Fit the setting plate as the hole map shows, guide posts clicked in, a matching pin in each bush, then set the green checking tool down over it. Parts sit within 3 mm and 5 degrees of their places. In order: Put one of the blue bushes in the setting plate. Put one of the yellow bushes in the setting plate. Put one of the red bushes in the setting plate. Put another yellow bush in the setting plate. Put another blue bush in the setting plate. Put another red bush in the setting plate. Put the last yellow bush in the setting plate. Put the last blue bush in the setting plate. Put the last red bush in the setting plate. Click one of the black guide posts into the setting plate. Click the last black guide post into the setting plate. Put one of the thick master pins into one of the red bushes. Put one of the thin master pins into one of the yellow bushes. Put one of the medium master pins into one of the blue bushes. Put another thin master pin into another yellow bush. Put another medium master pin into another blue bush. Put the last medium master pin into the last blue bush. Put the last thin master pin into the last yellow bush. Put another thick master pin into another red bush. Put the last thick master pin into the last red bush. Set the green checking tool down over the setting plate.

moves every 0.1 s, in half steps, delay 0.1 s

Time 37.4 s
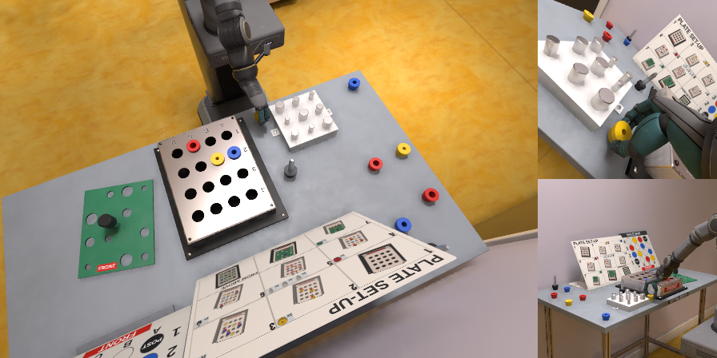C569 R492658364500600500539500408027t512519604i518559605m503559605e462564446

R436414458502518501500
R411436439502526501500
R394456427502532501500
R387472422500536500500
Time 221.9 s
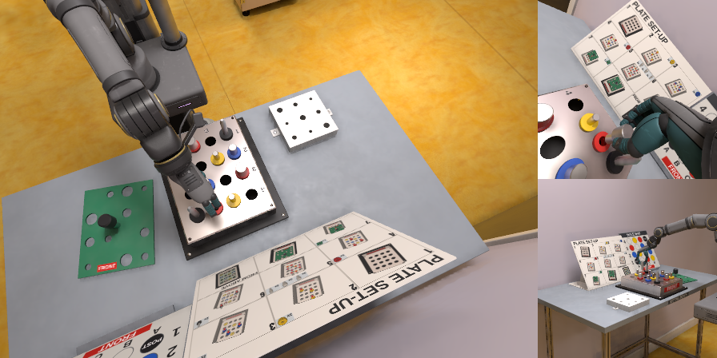C569 R467634292500600500557500418019t513523604i517554605m504556605e407568374

R498524499
R498520499
R498514499
hold
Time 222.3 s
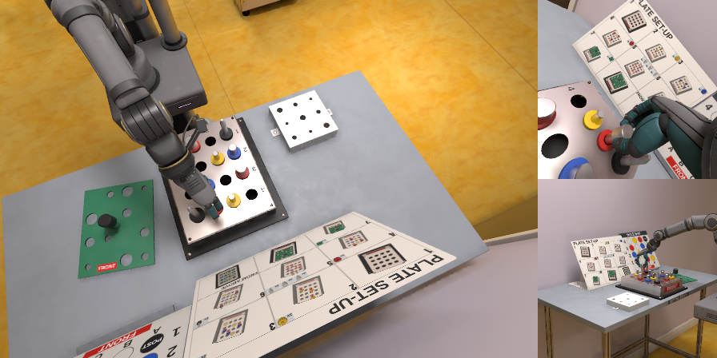C569 R467639292500600500557500418019t513523604i517554605m504556605e408568373

hold
hold
hold
R500508500
R500518500
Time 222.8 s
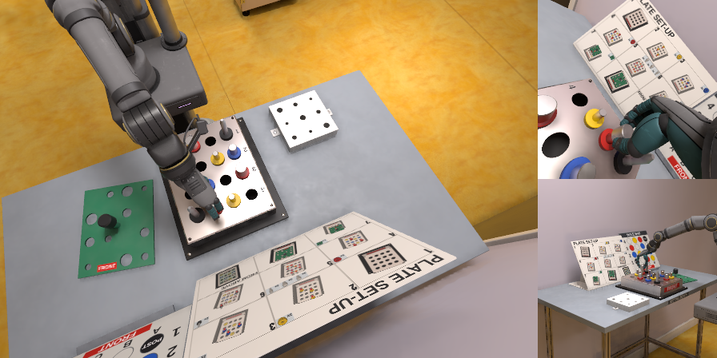C569 R467640292500600500557500418019t513523604i517554605m504556605e408569373

R499528502
R499528502t499507498i500496499
R500522500t500502500i500499500m500499500
R498514499t500499500i500501500m500501500
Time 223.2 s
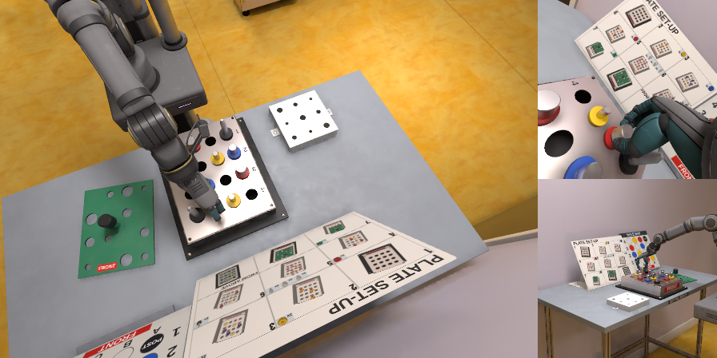C569 R467644292500600500557500418020t512523604i518554605m504556605e408569372

Rt500499500i500501500m500501500
Rt500499500i500502500m500502500
Rt500498500i500503500m500503500
Rt500496500i500504500m500504500
hold
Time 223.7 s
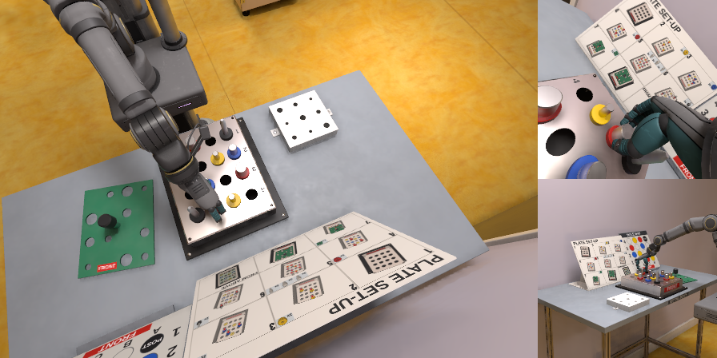C569 R467645292500600500557500418024t512521604i518557605m504558606e409569372

Ri500503500m500502500
R500490500
R500474500
R498448499
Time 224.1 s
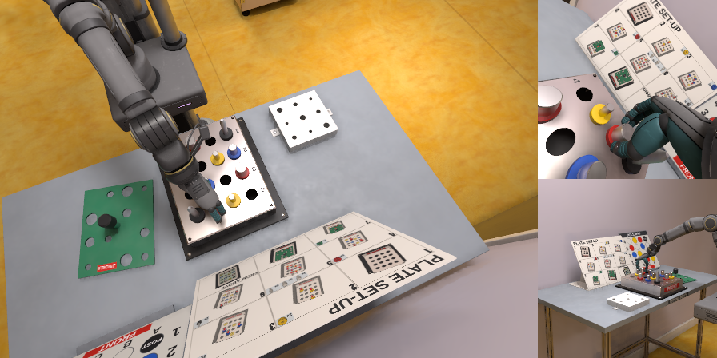C569 R467644292500600500557500418031t512517604i518561605m504561606e408569372

R497424497500504500500
R487414489500512500500
R475420479500526500500
R463440471500540500500t500495500i500505500m500505499
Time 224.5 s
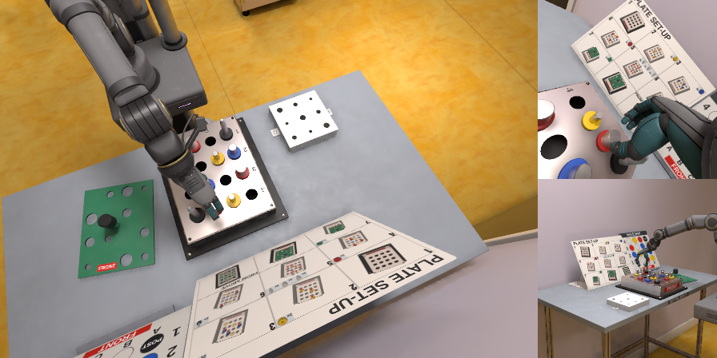C569 R467635291500600500556500417031t512517604i518561605m504561606e407568374

R456462467500548500500t500494500i500506500m500506499
R454482468500552500500m500505500
R453492470500552500500i500503500
R452498473500552500500
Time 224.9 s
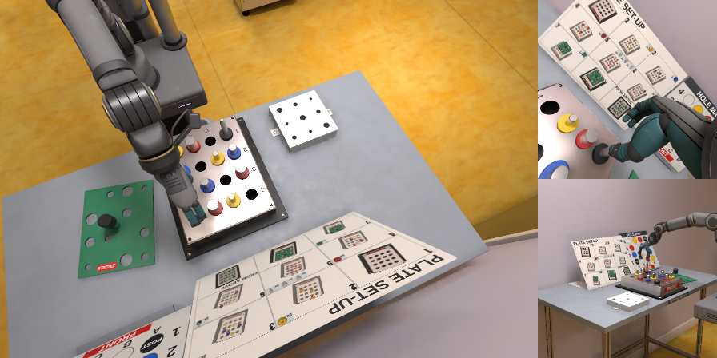C569 R461627287500600500535500406041t512512604i518566605m504567605e408567376

R451498477500552500500
R450498479499552502500
R451500484499552502500
R450502485499552502500
